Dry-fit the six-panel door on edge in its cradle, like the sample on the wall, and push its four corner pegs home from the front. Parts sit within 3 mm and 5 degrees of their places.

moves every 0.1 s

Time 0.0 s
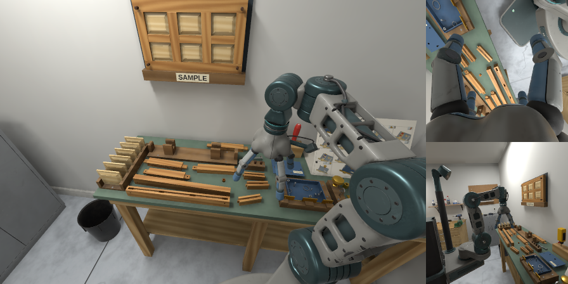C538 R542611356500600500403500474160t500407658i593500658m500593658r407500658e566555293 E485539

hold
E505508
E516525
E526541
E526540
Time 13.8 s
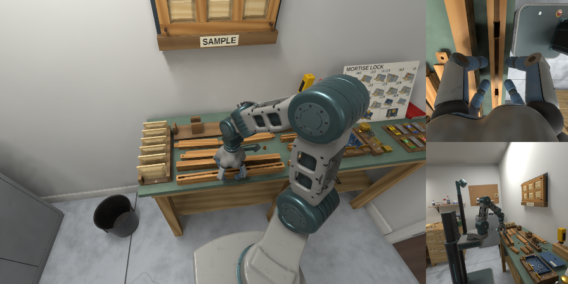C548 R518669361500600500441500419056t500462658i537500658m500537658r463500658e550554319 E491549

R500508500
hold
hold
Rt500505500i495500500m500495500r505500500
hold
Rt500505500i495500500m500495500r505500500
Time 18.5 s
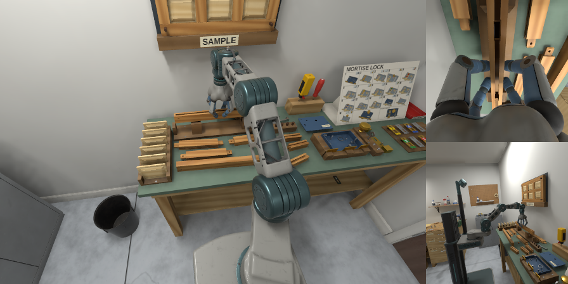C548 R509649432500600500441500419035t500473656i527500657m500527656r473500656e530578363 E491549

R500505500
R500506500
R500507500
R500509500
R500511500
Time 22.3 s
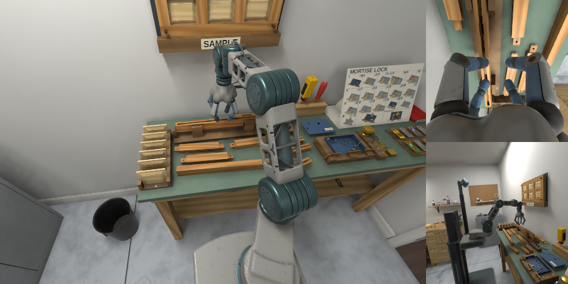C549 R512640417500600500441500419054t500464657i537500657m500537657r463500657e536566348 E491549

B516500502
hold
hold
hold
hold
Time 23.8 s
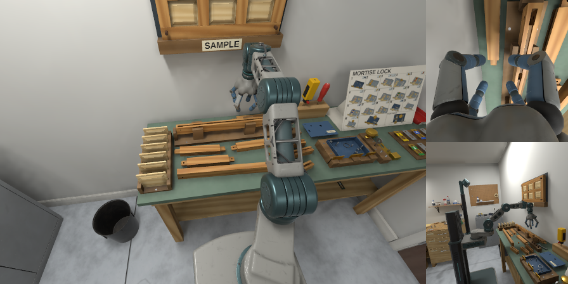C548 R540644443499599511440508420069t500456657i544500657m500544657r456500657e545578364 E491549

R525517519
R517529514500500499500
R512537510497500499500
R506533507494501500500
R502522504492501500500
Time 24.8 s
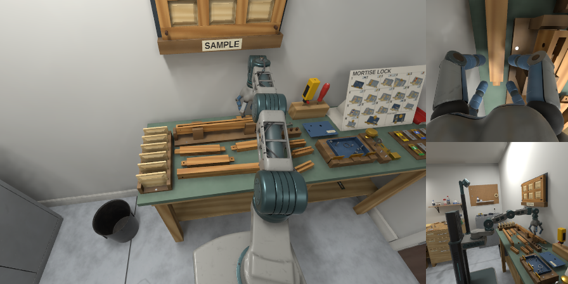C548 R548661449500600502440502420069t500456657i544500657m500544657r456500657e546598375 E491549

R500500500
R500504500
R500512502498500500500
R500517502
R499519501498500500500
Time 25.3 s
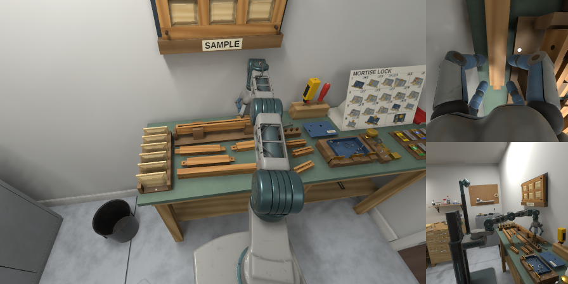C548 R548667449500600500440500420069t500456657i544500657m500544657r456500657e545604377 E491549

R500517499
R500517500
R500513500
hold
Ri502500501m500502501
hold
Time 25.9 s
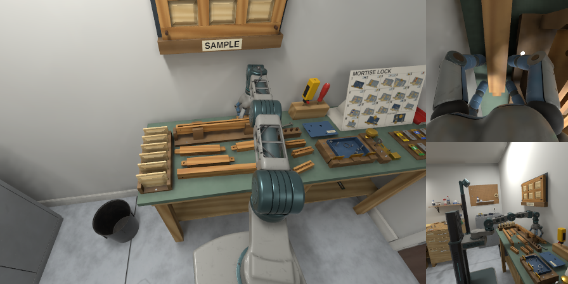C548 R548672449500600500440500420067t500456657i542500657m500542657r456500657e545606378 E491549

Rt500504500i497500501m500497501r504500500
hold
Rt500504500i496500500m500497500r504500500
Rt500499500i501500500m500501500r500500501
Rt500509497i486500496m500487496r514500496
Rt500518493i473500489m500473489r528500489
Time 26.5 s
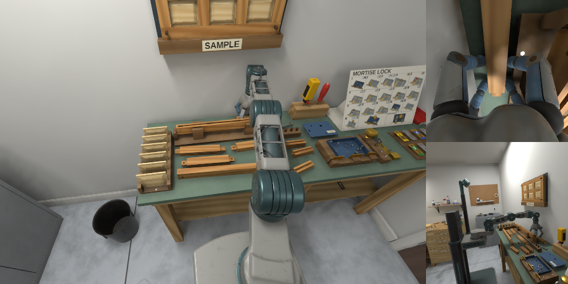C548 R548673449500600499440500420058t500460657i537500657m500538656r460500657e545606377 E491549

Rt500525490i463500483m500463483r538500482
Ri465500483r536500483
R501492501t500522492m500466484r535500484
R501477501
R500469500503500500500
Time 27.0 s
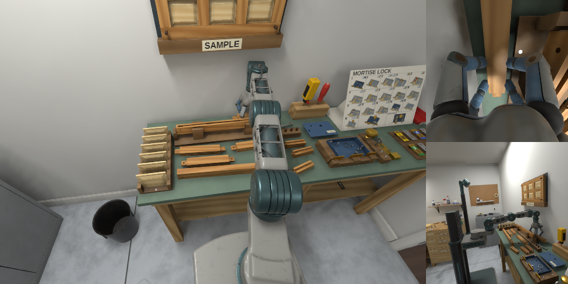C548 R548667450500600500440500420055t500462656i536500656m500536656r462500656e545607377 E491549

R499470499507500500500e513456484
R501471497510500501500
R501468497510500501500
R499462498508500501500
R499461498507500500500
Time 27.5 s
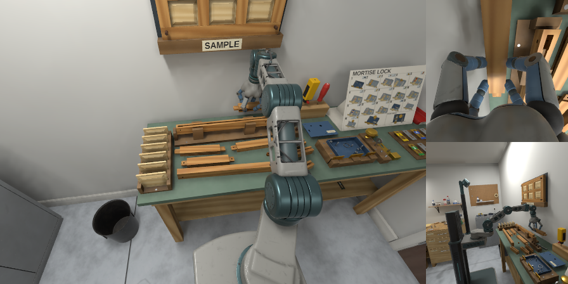C548 R548649449499599516440513421055t500462656i536500656m500536656r462500656e551585367 E491549

R501465499507500500500
R500478499
hold
R500499501500500500500
hold
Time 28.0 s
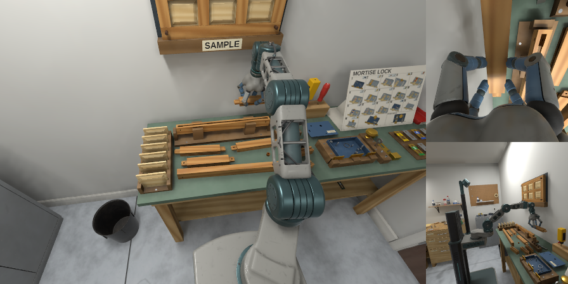C548 R548642449499598521440516422055t500462656i536500656m500536656r462500656e551579363 E491549

hold
hold
B497500500
B487500499
B476500497
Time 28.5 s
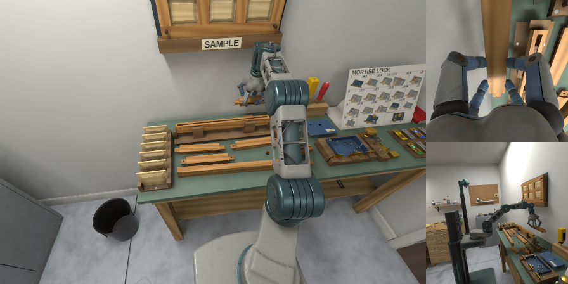C549 R548642449499598521440516422055t500462656i536500656m500536656r462500656e551579364 E491549

B472500496
B479500497
hold
hold
R499501501
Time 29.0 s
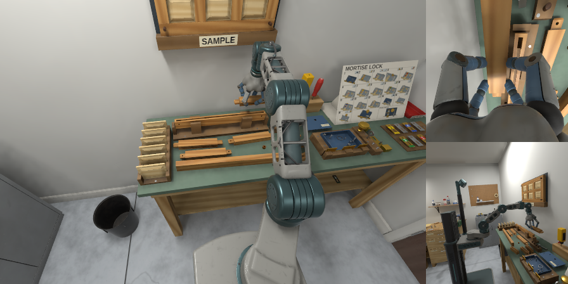C548 R548642449499598521440516422055t500462656i536500656m500536656r462500656e551579363 E491549

hold
hold
hold
hold
hold
R497493499503503501500
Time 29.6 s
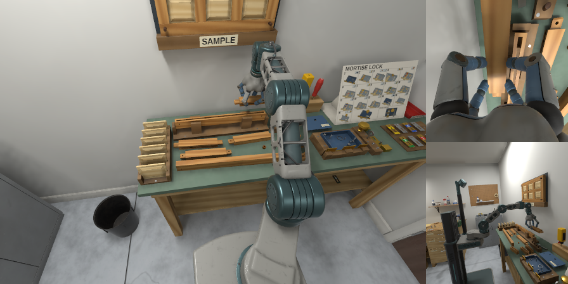C548 R548642449499598521440516422055t500462656i536500656m500536656r462500656e551579363 E491549

R494486499506507503500
R489480497509510505500
R483479497511512506500
R479480496512513507500
R478482496512513507500
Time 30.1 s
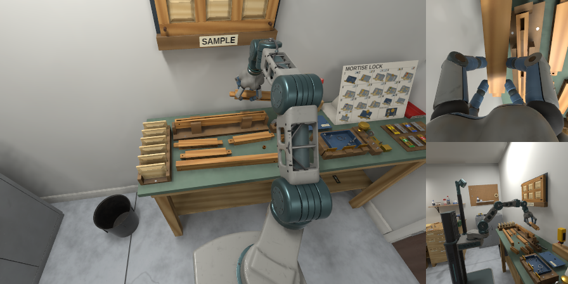C548 R541633449496593536427522436055t500462656i536500656m500536656r462500656e552569352 E491549

R479484496511512508500
R478485496511512509500
R478486495511512509500
R478487495511511510500
R479489495511511510500
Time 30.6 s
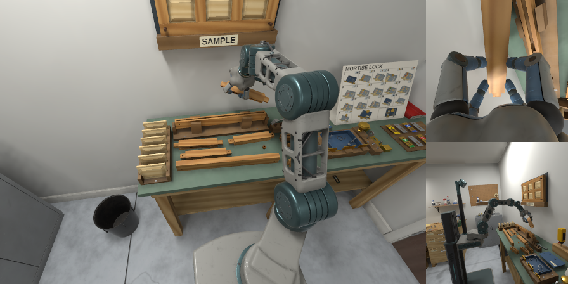C548 R528624447492581558409518462055t500462656i536500656m500536656r462500656e551561340 E491549

R480491495511511511500
R478492494511510511500
R479492494511510512500
R480493494511509512500
R480494494510509513500
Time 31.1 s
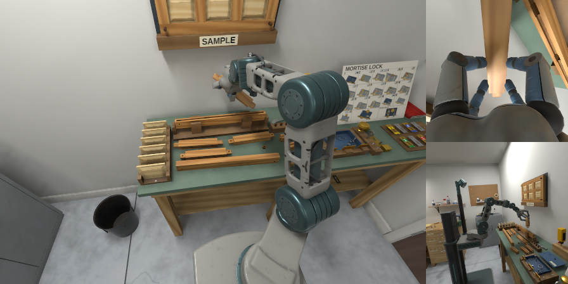C548 R518620445489567574402505481055t500462656i536500656m500536656r462500656e549558331 E491549

R480495493510508513500
R480496493511507513500
R481496492511507514500
R481496491510507514500
R481495491510506515500
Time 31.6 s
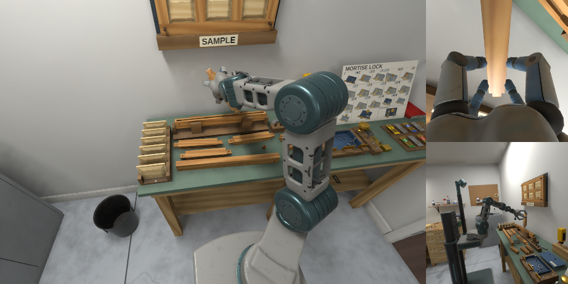C548 R507617441486546588402479495055t500462656i536500656m500536656r462500656e546556327 E491549

R482495490510505515500t500521493r535500483
R484495489510505515500
R485493488510505515500e489505498
R486492486510504515500
R490492485510503516500
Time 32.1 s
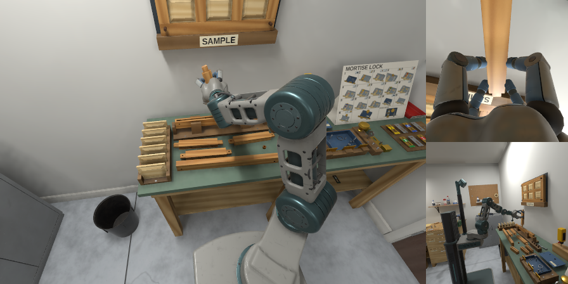C548 R498613435484524596412453497055t500462656i536500656m500536656r462500656e540558325 E491549

R491493484510502516500
R493495485510502516500
R495500487509502514500
R497506491508501512500
R498511495505500508500
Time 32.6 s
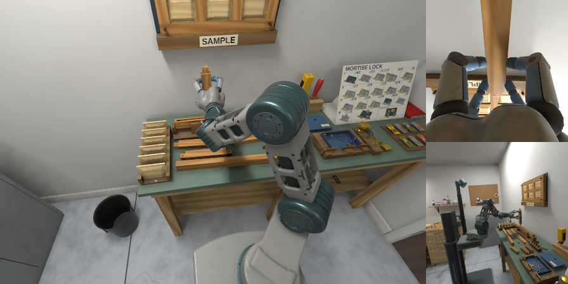C548 R495611427483503599428431490055t500462656i536500656m500536656r462500656e531562326 E491549

R500513498503500504500
R501509500
hold
hold
hold
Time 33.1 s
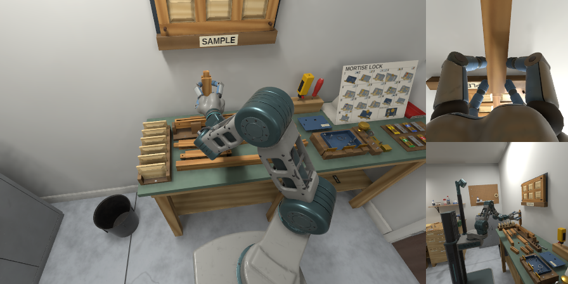C548 R495615427483500599430429488055t500462656i536500656m500536656r462500656e527566328 E491549

R499502501
R499504501
R499505500
R500507500
R500509500
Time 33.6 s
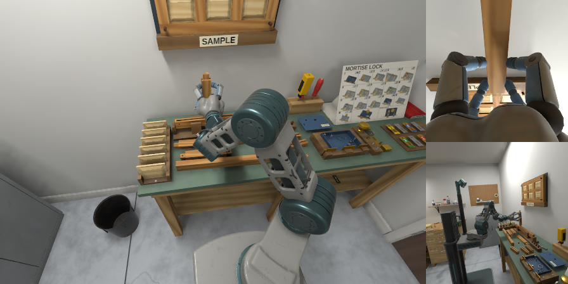C548 R494617427483500599430429488055t500462656i536500656m500536656r462500656e526568329 E491549

R500512500
R500517500
R500522501t500522492r534500484
R499522502
hold
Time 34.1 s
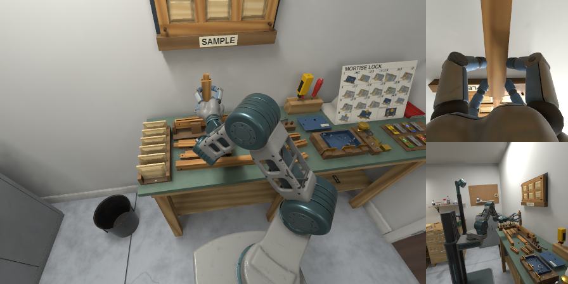C548 R494621427483498599431429487054t500463656i535500656m500536656r462500656e523572331 E491549

hold
hold
R500502501
R500491500
R501487498
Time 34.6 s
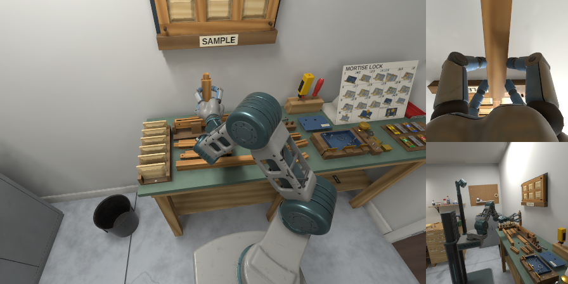C548 R494620427483500599430429488054t500462656i536500656m500536656r462500656e523571330 E491549

R500489500
R500493501
hold
hold
hold
R500501500
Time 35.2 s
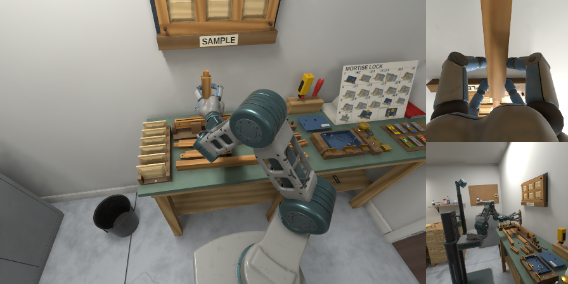C548 R494618427483500599430429488054t500462656i536500656m500536656r462500656e525568329 E491549

R500503500499501500500
R500505500
R500505500
R500506500
R500506500
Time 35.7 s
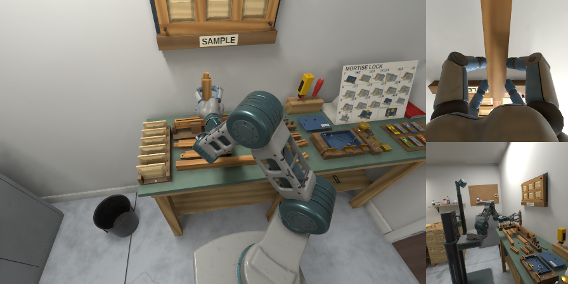C548 R494621427484501599430429489054t500462656i536500656m500536656r462500656e524570330 E491549

hold
hold
hold
R500505499
R500510499
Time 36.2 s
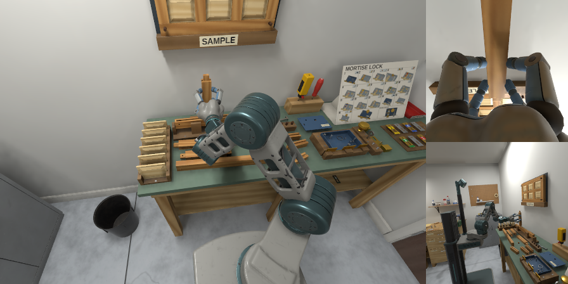C548 R494623427484501599430429489054t500462656i536500656m500536656r462500656e522571330 E491549

R500513500
R500512500
hold
R500502499
hold
hold
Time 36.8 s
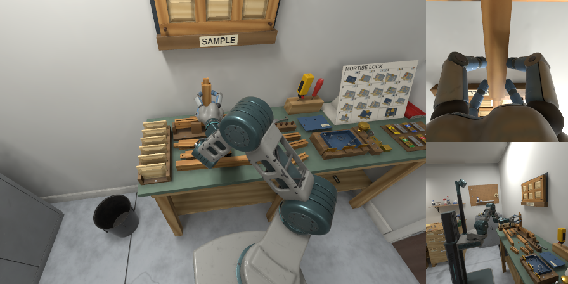C548 R494627427484500599430429489054t500462656i536500656m500536656r462500656e520575332 E491549

Rt500517494i474500489m500474489r526500490
Rt500506498i491500497m500491497r509500497
Rt500499500i501500500m500501500r499500500
Rt500497500i503500500m500503500r497500500
Rt500495500i505500500m500505500r495500500
Rt500493500i508500500m500508500r494500500
Rt500493501i509500501m500509501r493500501
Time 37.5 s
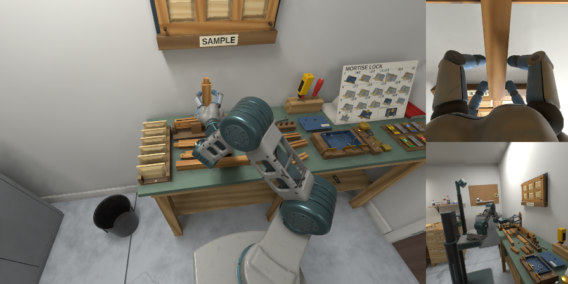C548 R494627427484501599430429489069t500455656i543500657m500543656r456500657e520575332 E491549

Rt500496501i506500501m500506501r496500501
R501500498t500499501i502500501m500502501r499500501
R502500487
R504499476499500500500i501500500m500501500r499500500
R505499472495500499500i501500500m500501500r499500500
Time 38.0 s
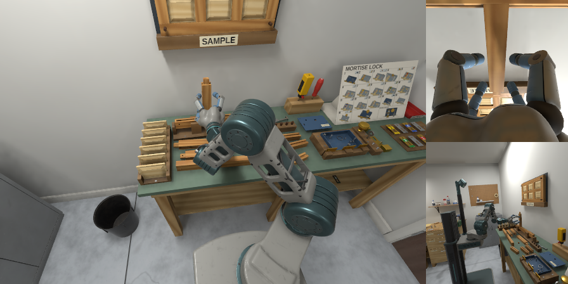C548 R495627422484502599430429490075t500453657i547500658m500547658r453500658e520574328 E491549

R506502478490500498500
R507506491486500498500
R509509502483500497500t500499500
R512512505482500497500
R516512503481500497500
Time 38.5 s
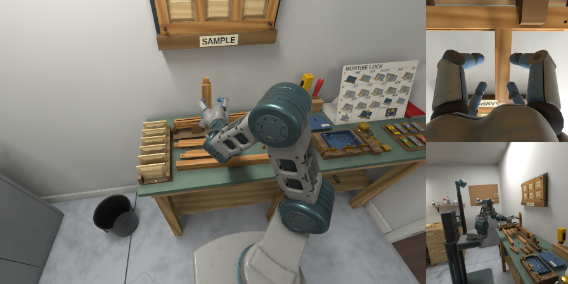C548 R501632417485530594427433510076t500452657i548500658m500548657r452500658e533561323 E491549

R519511500481500496500
R521510497481499496500
R522510496480499497500
R523510495480499497500
R524510496481500497500
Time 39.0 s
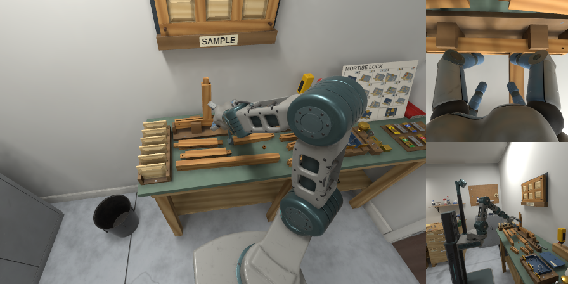C548 R513639415487562578422445531077t500452657i548500658m500548657r452500658e550555318 E491549

R525510496481500497500
R526510497481499497500
R527510497481499497500
R528510498481499497500
R529510500481500497500
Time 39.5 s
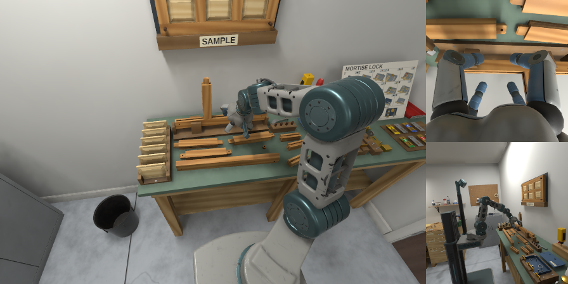C548 R527645413491585551419464546077t500452657i548500658m500548657r452500658e556555320 E491549

R530511501481500496500
R530513502481500496500
R530515502481499497500
R530517503482499497500
R529521504482500497500
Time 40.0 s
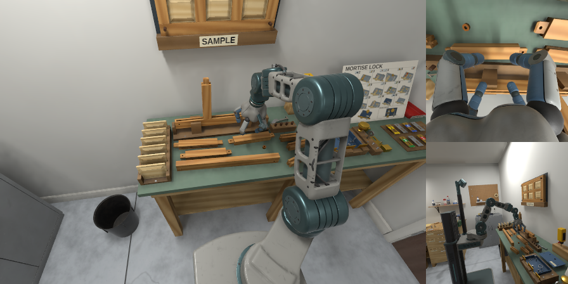C548 R543653413496598519417486554077t500452657i548500658m500548657r452500658e558560334 E491549

R525524504483500497500
R516524503487500497500
R508520501491500498500
R503512500495500499500
hold
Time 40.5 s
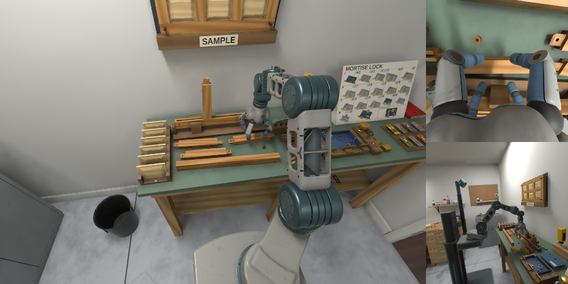C548 R550663413499600500417500555077t500452657i548500658m500548657r452500658e557568348 E491549

hold
hold
R499507502e501505502
R499515502e501508505
R499518502
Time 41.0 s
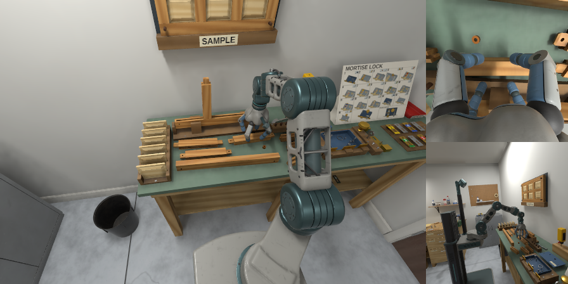C548 R550667414500600500417500555077t500452657i548500658m500548657r452500658e557570349 E491549

R500517500
R500516500
R500515500
R500509500
hold
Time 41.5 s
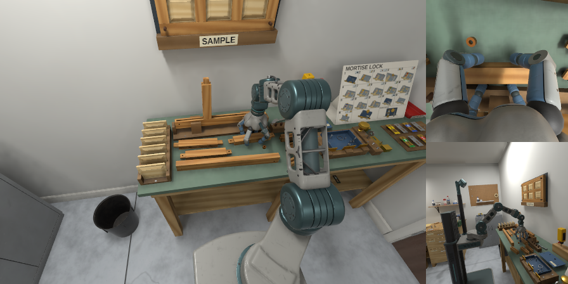C548 R550674414500600500417500555077t500452657i548500658m500548657r452500658e557573352 E491549

hold
Rt500505500i495500500m500495500r505500500
hold
R500500500i495500500m500495500r505500500
Rt500505500i494500500m500495500r505500500
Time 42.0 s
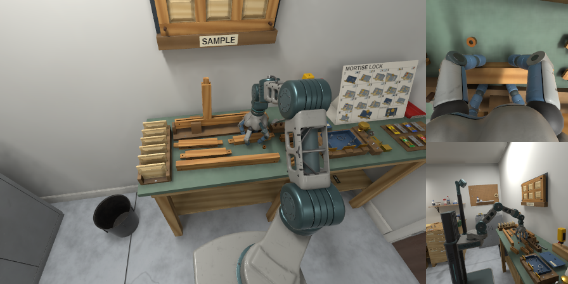C548 R550674414500600500417500555068t500457657i543500658m500544657r457500658e557572352 E491549

Rt500505500i494500500m500495500r505500500
Ri494500500m500495500r505500500
Rt500499500i499500500m500495500r505500500
Rt500508498i486500496m500486496r514500496
Rt500518493i472500488m500473489r527500489
Rt500526489i461500481m500464482r536500482
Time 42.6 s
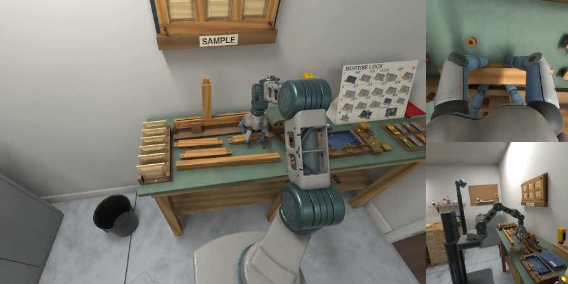C548 R550674414500600500417500555056t500461657i538500657m500537657r464500657e557573352 E491549

R500498500m500466483
R500487500t500523491
R500475500
R500470500t500521492i465500483
R500473500
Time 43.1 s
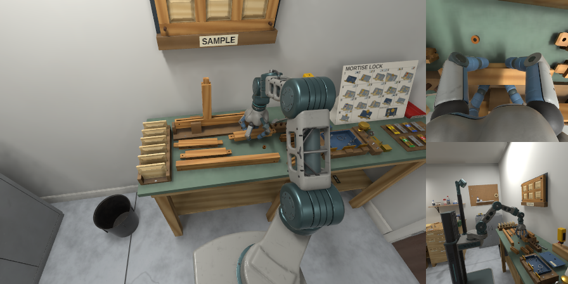C548 R550666414500600501417499555053t500464656i536500657m500536656r464500657e557569349 E491549

R500484500
hold
R500499500
hold
R499499500
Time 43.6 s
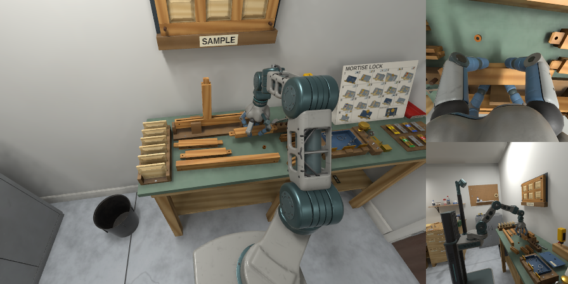C548 R550661414500600500417499555052t500465656i535500657m500536656r465500656e557568348 E491549

R492495499503503500500
R482489498507507501500
R469484496510510502500
R460482495511512504500
R455482496512513505500
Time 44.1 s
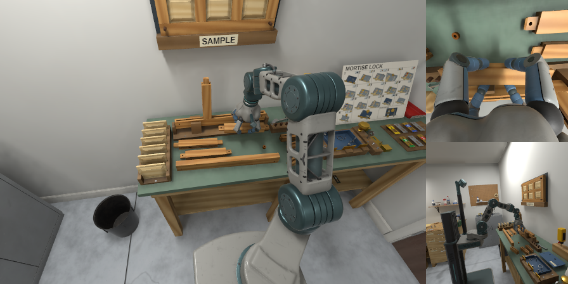C548 R537656413498599514425489566051t500465655i534500656m500535656r465500656e554562340 E491549

R455482496513513505500
R456483496513513506500
R457484496512513507500
R459485496512513507500
R460485497512512507500
